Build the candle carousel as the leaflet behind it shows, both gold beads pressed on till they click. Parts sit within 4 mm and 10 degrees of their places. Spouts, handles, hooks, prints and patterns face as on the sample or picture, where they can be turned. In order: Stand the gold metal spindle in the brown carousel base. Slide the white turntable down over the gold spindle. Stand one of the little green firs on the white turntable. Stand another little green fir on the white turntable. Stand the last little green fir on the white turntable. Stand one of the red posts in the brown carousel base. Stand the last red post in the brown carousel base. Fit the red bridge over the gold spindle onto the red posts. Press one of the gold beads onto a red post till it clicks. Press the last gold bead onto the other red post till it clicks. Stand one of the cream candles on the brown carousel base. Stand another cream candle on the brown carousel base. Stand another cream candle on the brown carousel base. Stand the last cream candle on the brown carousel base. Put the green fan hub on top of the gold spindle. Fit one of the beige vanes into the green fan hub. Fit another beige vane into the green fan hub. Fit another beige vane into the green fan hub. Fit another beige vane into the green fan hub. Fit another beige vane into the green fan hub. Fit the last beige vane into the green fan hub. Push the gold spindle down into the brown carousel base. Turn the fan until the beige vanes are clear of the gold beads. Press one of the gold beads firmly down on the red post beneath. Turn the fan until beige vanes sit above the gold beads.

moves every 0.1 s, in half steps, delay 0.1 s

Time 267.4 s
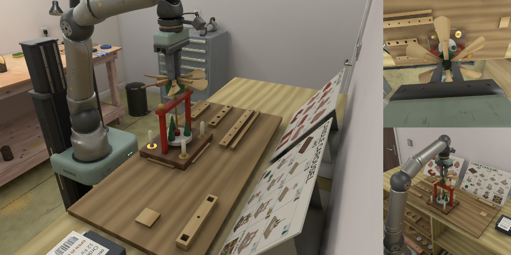C529 R487568448502600502451503413022e410537487

R501504498500492500500
R501504498500482500500
R500504500500474500500
R500504500500468500500
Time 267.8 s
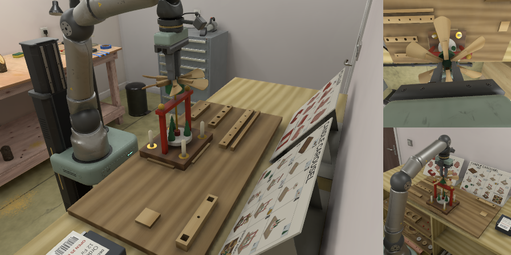C529 R487568447501600502457503410022e410537487

R500504500500466500500
R500504500500466500500
R500504500499466497500
R500504500499468497500
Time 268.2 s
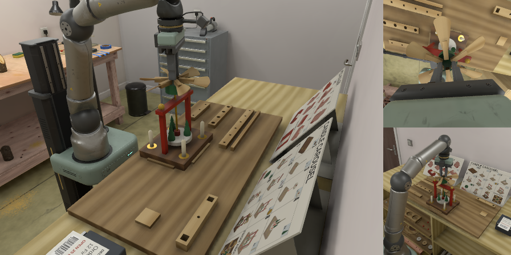C529 R487568448501600502483503401022e410537487

R500504500500474500500
R501504498500482500500
R501504498500490500500
hold
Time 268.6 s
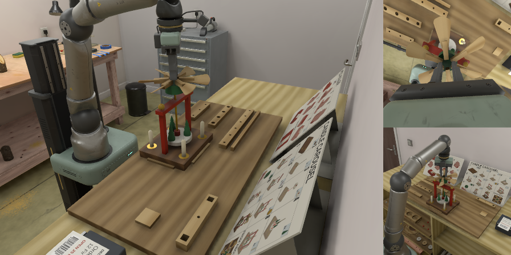C529 R486568447502600502500502400022e409537487

hold
hold
R500496500
R500486500
R498470499e503504486
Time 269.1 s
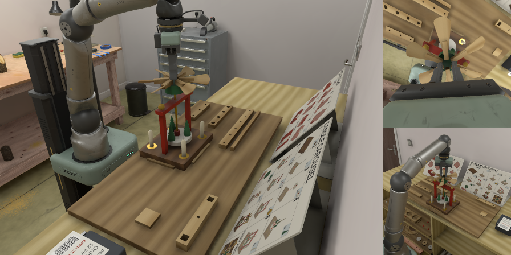C529 R486568447502600502501502400022e410537487

R496458500501500498500
R493444501501500492500
R491438507499500487500
R486442507500500485500
